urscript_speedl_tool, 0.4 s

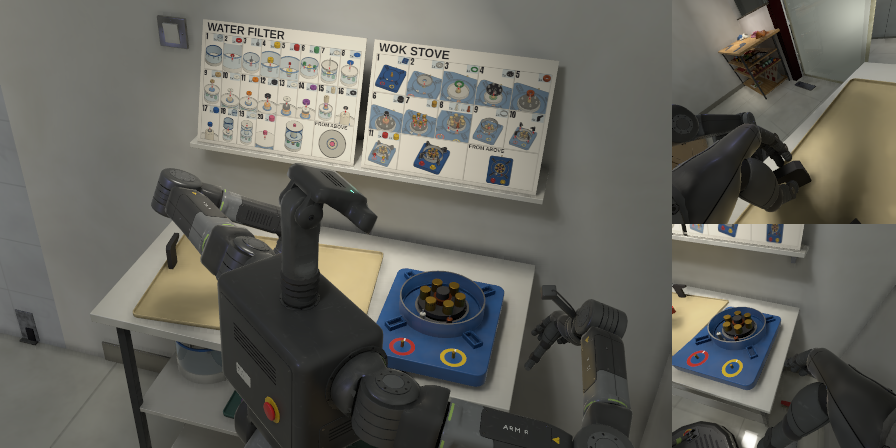R 410 1109 1199, -49 86 9, 36 11 92, 96, tips 15 -12 123, 21 106 124, 4 106 125, -13 107 122, -28 104 102. L -190 1234 1503, -19 97 15, 63 0 78, 26, tips 15 -26 124, 23 -67 125, 6 -68 125, -10 -40 66, -22 -39 60. Base. Camera 1309, 0 56 83, 100 0 0

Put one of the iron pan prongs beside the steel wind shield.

speedl(in_tool([-0.001, 0.001, 0.000, 0.00, 0.00, 0.00]), a=5) # right
rq_move(0) # right
set_thumb([0.000, 0.000, 0.000]) # right
set_index([0.000, 0.000, 0.000]) # right
set_middle([0.000, 0.000, 0.000]) # right
set_ring([0.000, 0.000, 0.000]) # right
set_little([0.000, 0.000, 0.000]) # right
speedl(in_tool([-0.002, -0.001, 0.006, 0.00, 0.01, -0.01]), a=5) # left
rq_move(188) # left
set_thumb([0.000, -0.004, -0.002]) # left
set_index([0.000, 0.000, 0.000]) # left
set_middle([0.000, 0.004, 0.000]) # left
set_ring([0.000, 0.000, 0.000]) # left
set_little([0.000, 0.000, 0.000]) # left
set_base([0.000, 0.000, 0.000])
